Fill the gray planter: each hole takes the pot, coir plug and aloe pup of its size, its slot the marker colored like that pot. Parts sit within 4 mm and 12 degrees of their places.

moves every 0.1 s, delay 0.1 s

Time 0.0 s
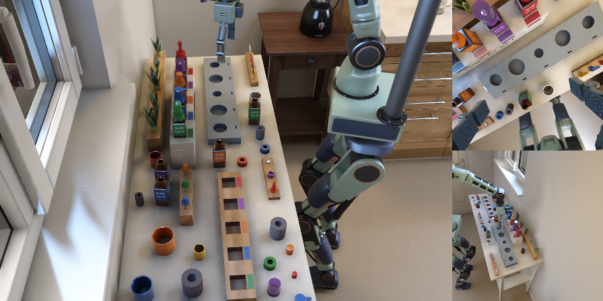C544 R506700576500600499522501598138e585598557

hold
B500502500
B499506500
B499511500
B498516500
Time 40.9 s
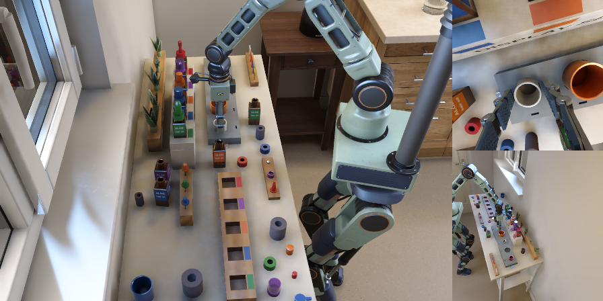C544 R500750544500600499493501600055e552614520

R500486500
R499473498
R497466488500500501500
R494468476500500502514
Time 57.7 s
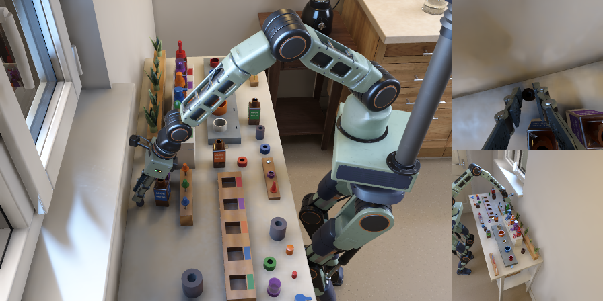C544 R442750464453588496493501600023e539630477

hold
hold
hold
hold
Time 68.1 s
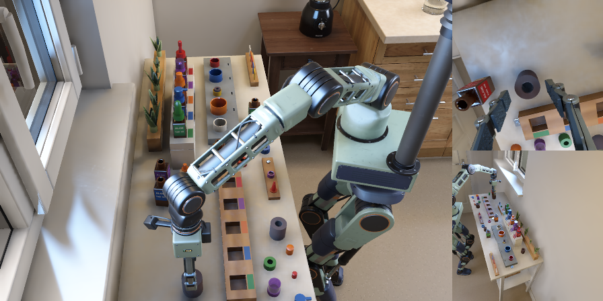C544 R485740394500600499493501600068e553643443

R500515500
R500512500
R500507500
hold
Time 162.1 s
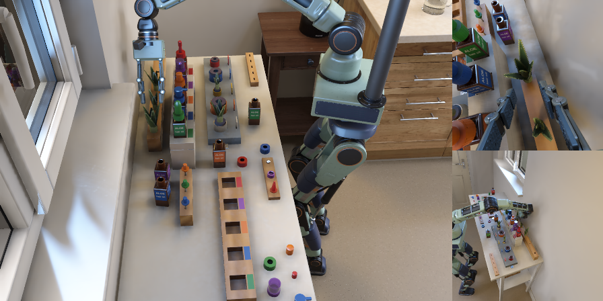C544 R445727544503585447400501495046e526640595

R501522486500499501500
R501510494
R501503498
hold
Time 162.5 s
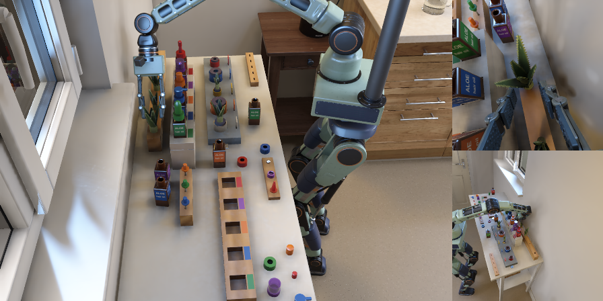C544 R445735539504585447400500493046e522645592

hold
R500508496
R500516491
R500519489
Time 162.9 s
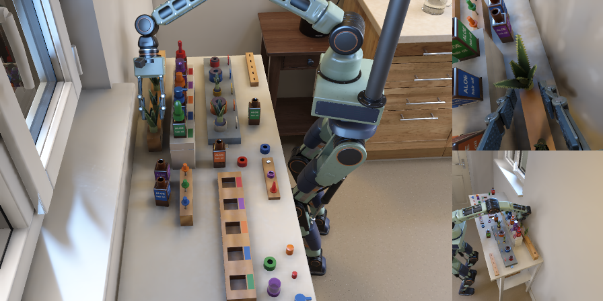C544 R445738538503585447400500493046e522645592

R500515492
R500508496
R500503498
hold
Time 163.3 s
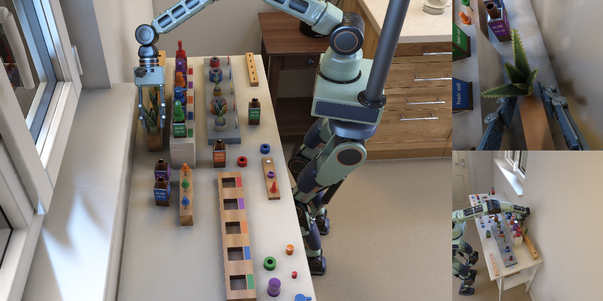C544 R445743535503585447400500493046e520648590

R501500500500500500478
hold
hold
hold
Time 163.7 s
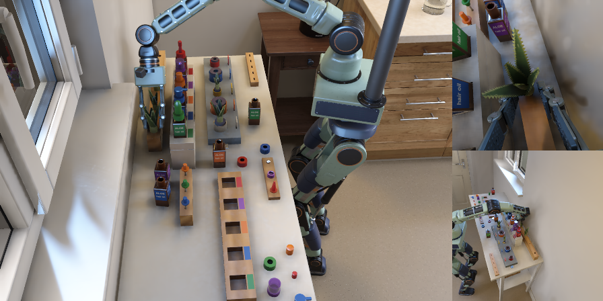C544 R445743535503585447400500493033e521648590

hold
hold
hold
hold
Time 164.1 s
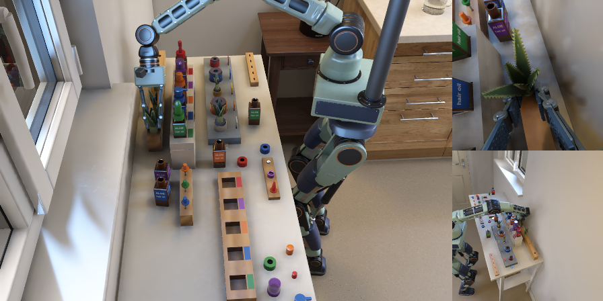C544 R445743535503585447400500493025e521648590

R500487500
R500472500
R502458503
R505451507
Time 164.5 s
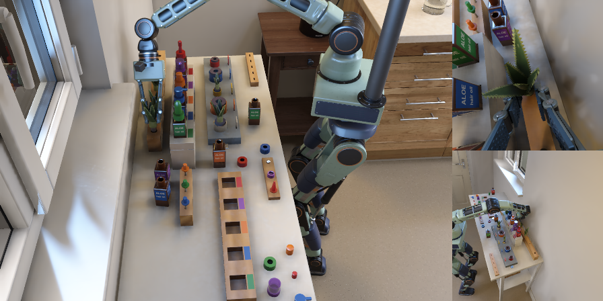C544 R445735535503585447400500493025e522645590

R508449511
R511451512e518472502
R513451514e520472502
R515452517
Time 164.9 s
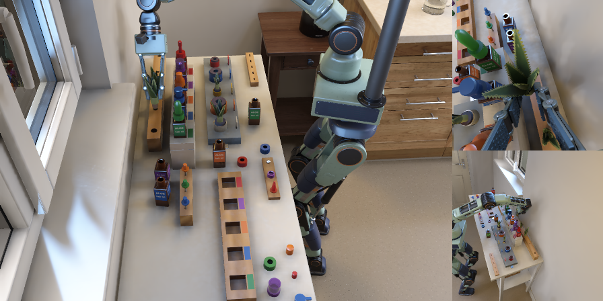C544 R449713540503585447400499493025e529633592

R518455518
R523457519
R532466520
R539478521
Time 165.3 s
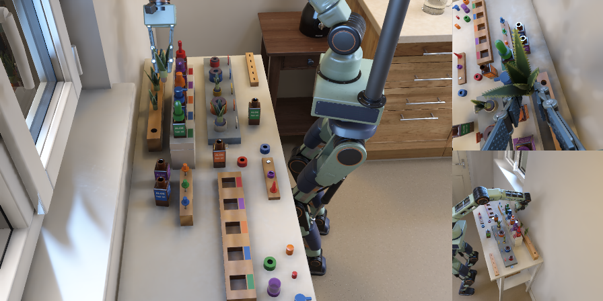C544 R458694548503585447400499493025e540621594

R543492522
R545505522
R542519521
R537529520
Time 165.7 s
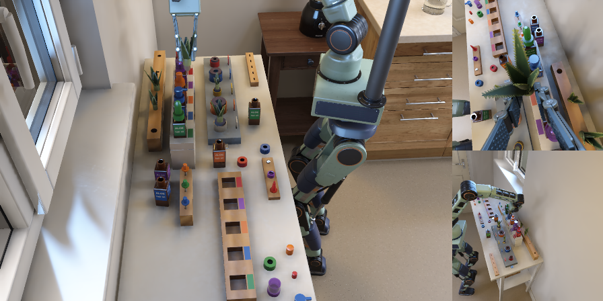C544 R477693558503585447400499493025e557609597

R531537519
R527541519
R524544517
R521545516
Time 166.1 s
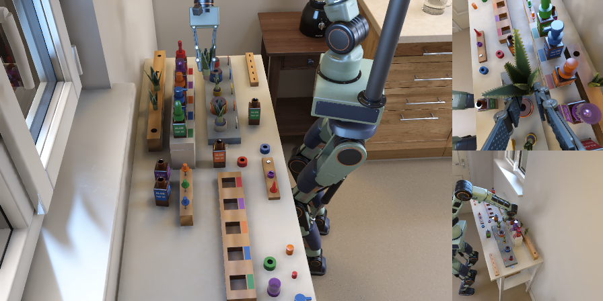C544 R490709566503585447400499493025e564606600

R519546515
R516545513
R510535508
R505524504
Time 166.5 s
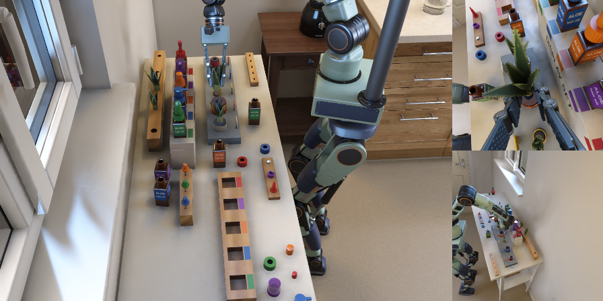C544 R498729572503584447400500493025e561610607

R502512501
R500504500
hold
hold
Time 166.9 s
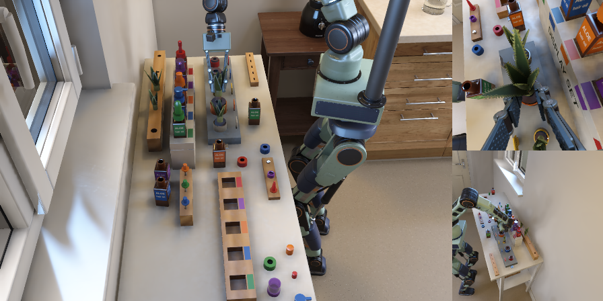C544 R498734572503585447400500493025e558613610

hold
hold
R500501500499500500500
R500503501498500500500
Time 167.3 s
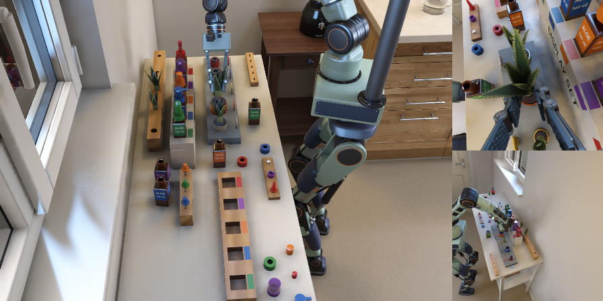C544 R498734572503585447400500493025e558613610

R500506501498500500500
R500509500
R500510499
R500509500
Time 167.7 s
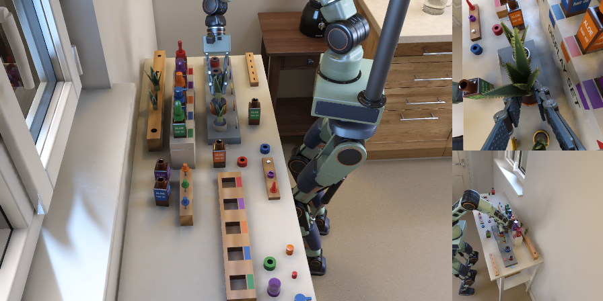C544 R498737572503584445400500493025e557615612

R501508500
R500508500500500500516
R500506500
hold
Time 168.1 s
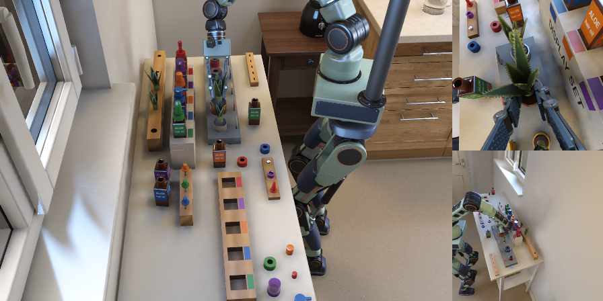C544 R498740572504584445400500493029e555617614

hold
hold
hold
hold
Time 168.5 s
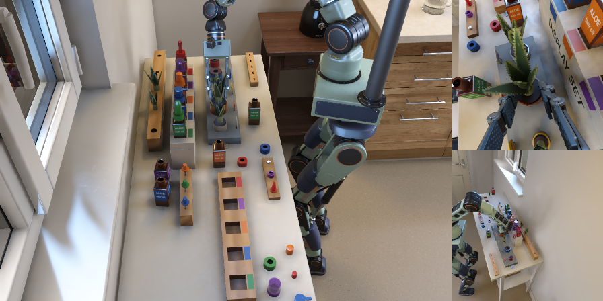C544 R498741572503584445400500493041e555618614

R500498502
R499488508
R498477515
R497467524
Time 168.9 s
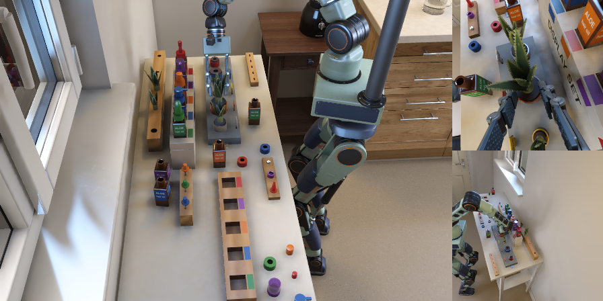C544 R498739574504584445400500493041e556617614

R495462531500501500500
R488465538500502500500
R482473541500503500500
R476479544500503499500e494509508
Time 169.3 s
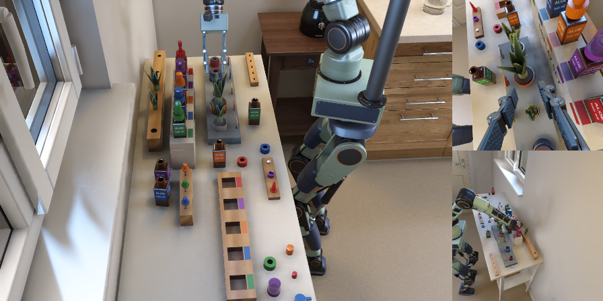C544 R494722589502584446400499495041e562612613

R473483543500503499500
R466487540500503500500
R461492535500503500500
R455499524500503500500
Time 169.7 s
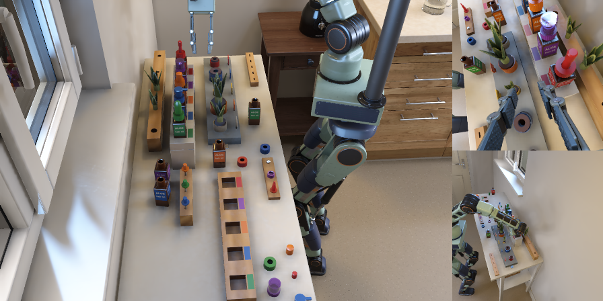C544 R482715607500584446400500500041e558618618

R449505515501504500500
R447510505501504501500
R447513497501504501500
R450518487501504501500
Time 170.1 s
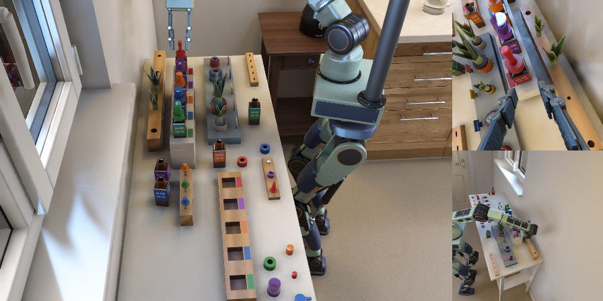C544 R463716613498584446400500504041e544633621

R457523478501504501500
R469529472500503501500
R480534469500503501500
R490531475
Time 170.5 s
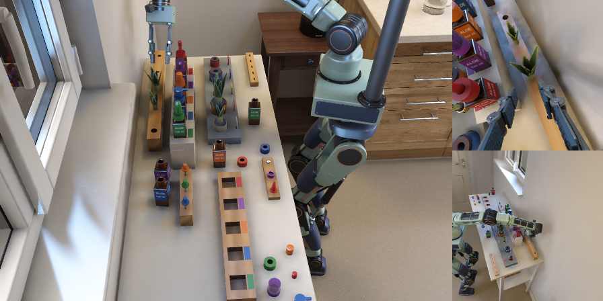C544 R444727603495584447400500509041e530649617

R496522483
R498512492
hold
hold
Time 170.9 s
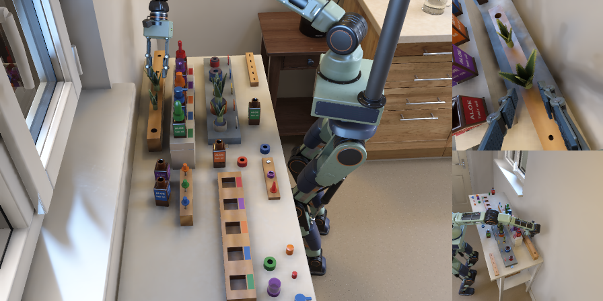C544 R442735597494584447401499510041e528651615

hold
R500508496
R500516491
R499519489
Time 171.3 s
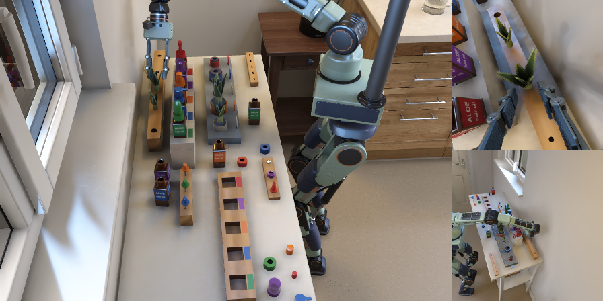C544 R442737596494584447401499510041e528652615

R498515491
R499509494
hold
hold
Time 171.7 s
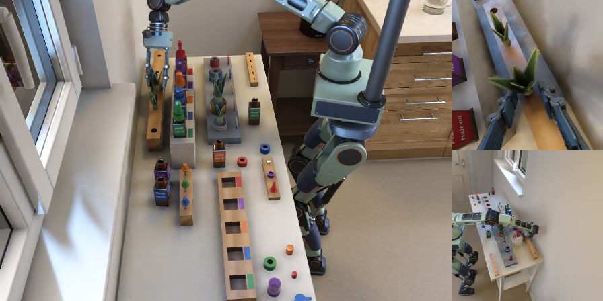C544 R441743593494584447401499510041e526654614

R500500500500500500480
hold
hold
hold
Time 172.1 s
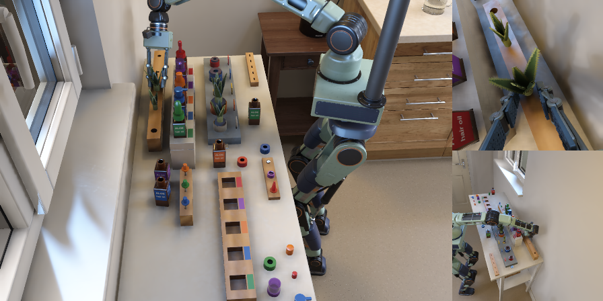C544 R441743593494584447401499510034e526654614

hold
R500500501500500500497
hold
R500500500500500500496
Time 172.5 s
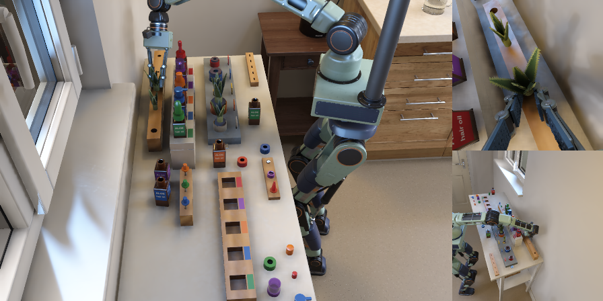C544 R441743593494584447401499510022e526654614

R500499500500500500509
hold
R500500500
hold
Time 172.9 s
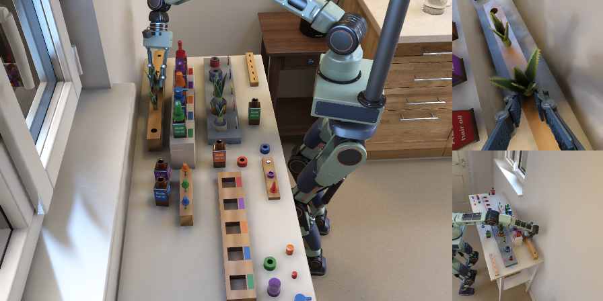C544 R441743593494584447401499510022e526654614

hold
hold
hold
R500487500
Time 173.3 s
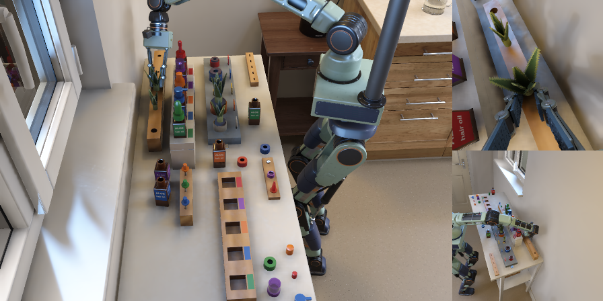C544 R441743593494584447401499510022e526654614

R500474501
R503465507
R507463515
R514466526
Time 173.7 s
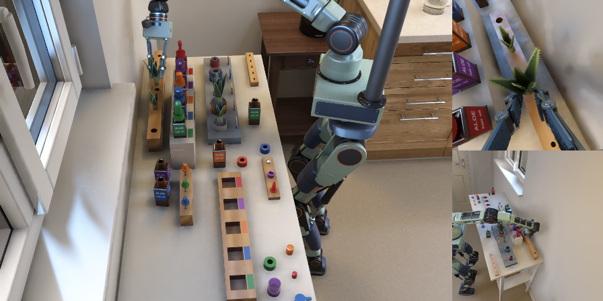C544 R442731595494585447401499510022e528649613

R520471534
R525478537
R529484536
R536491531
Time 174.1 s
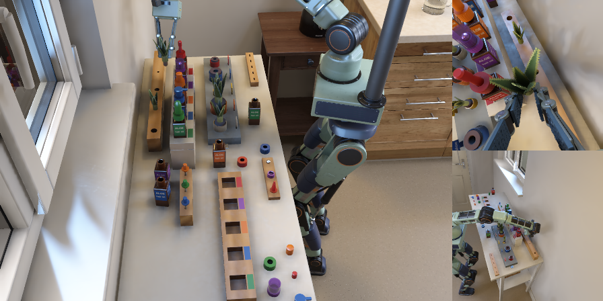C544 R452720609493584447401499511022e536641619

R543498525
R546504516
R548508511e529473503
R549511507
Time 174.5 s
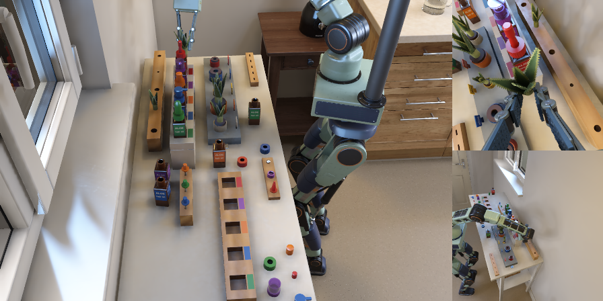C544 R470720619493584447401499511022e549631624

R549514506
R546519504
R539523503
R525523502
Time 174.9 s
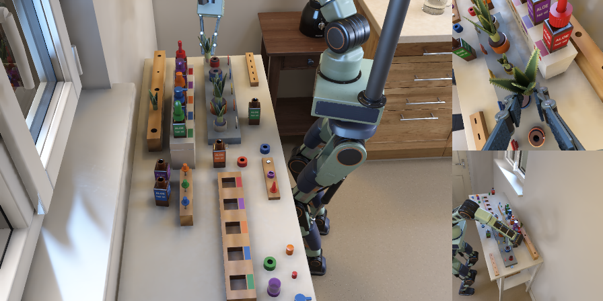C544 R488726621493584447401499511022e560622625

R512519501
R505512500
hold
hold
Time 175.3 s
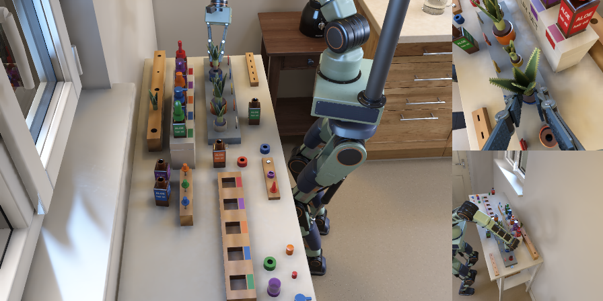C544 R495734621494585447401499510022e562622628

hold
R499504500
R500508500499500501500
R500511500
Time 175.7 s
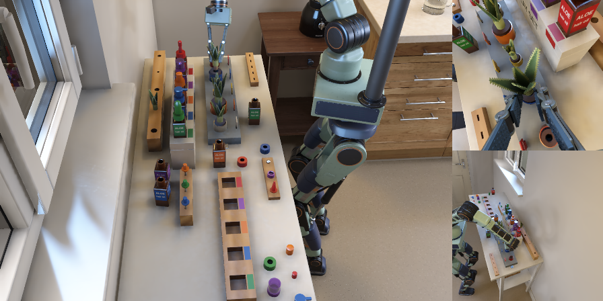C544 R495735621494585447401499510022e562623628

R500511501
R500510500
R500510500500500500517
R500506500
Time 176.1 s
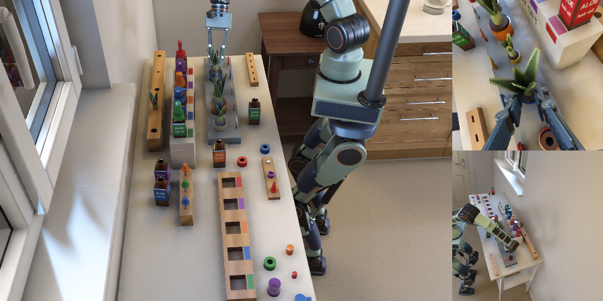C544 R495740621493584446401499510022e561625630

hold
hold
hold
hold
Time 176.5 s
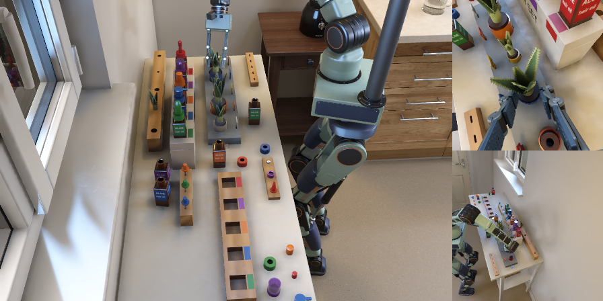C544 R495741621493584446401498510039e561626631

R501489507
R502478514
R502471519
R499472519
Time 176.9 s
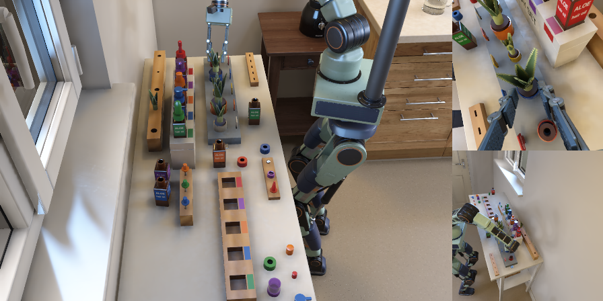C544 R496735625493584446401498511039e562624630

R488476520500499500500
R476481519500497500497
R462486509500497499500
R453488497500497499500
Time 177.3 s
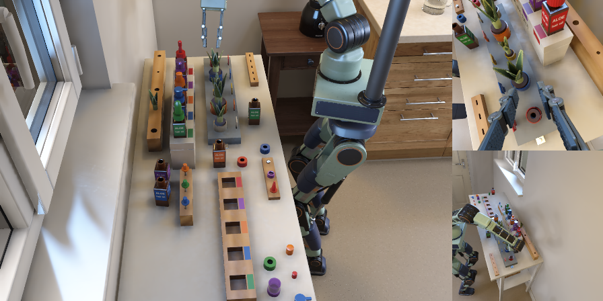C544 R489725634494584446400498508036e561626631

R452487484500497500500
R454486476500497501500
R457486471500498501500
R458486467500498500500
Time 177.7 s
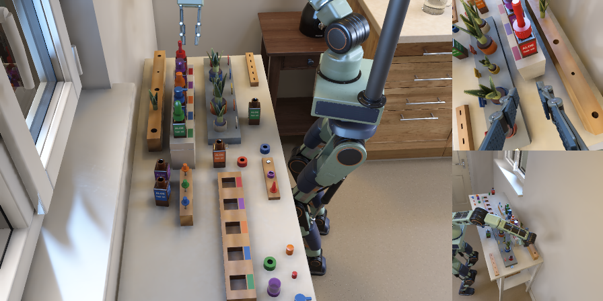C544 R469719626497584446400499503036e548635628

R461489464500498500500
R463492461500498500500
R468497458500498501500
R472502453500498501500
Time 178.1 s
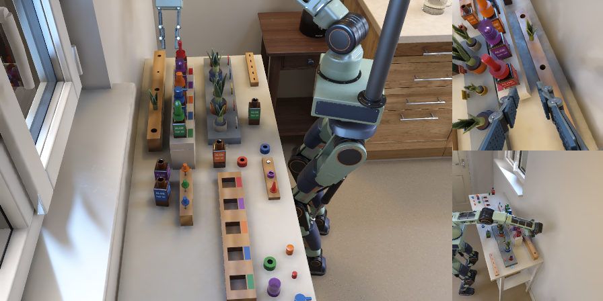C544 R452714610500584446400500500036e536643620

R480508450500498501500
R485513450500497500500
R490518450500497500500
R492523451500498500500
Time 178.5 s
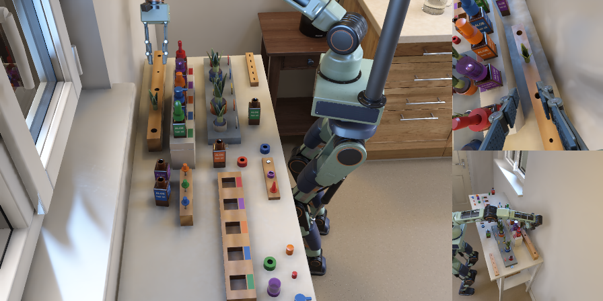C544 R444718589502584446400500495036e528646611

R496528458500499501500
R498533464500498501500
R500530474
R500522484
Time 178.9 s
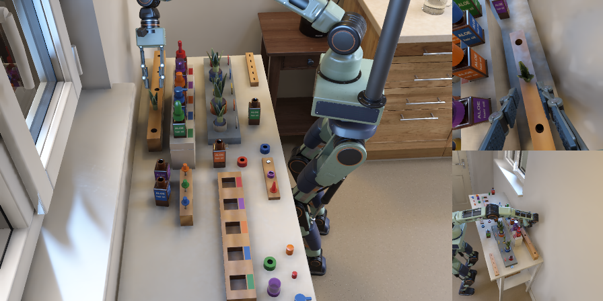C544 R443731571504585447400500493036e525648604

R501511493
hold
R500500500
hold
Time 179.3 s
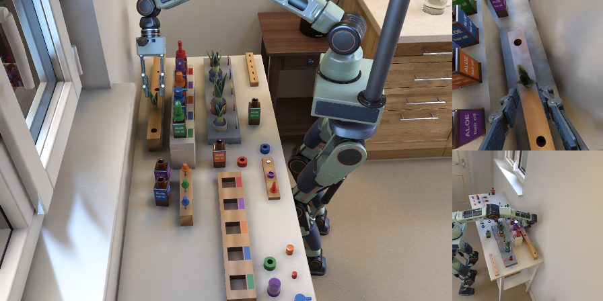C544 R443735568503585447400499493036e524649603

R500501499
R501508496
R501515492
R500518490
